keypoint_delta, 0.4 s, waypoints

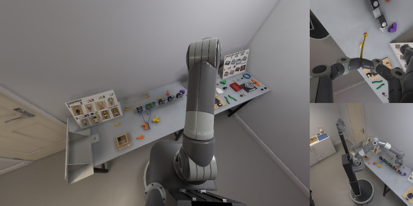R 351 670 642, 0 100 0, 18 0 98, 0, tips 0 -12 159, 30 95 176, 0 6 161, -30 95 176. Base. Camera 1044, 0 83 56, 100 0 0

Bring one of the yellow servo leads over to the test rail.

R471539458515500499483500502t500511493i500501500m500484490r500501500 B500500500
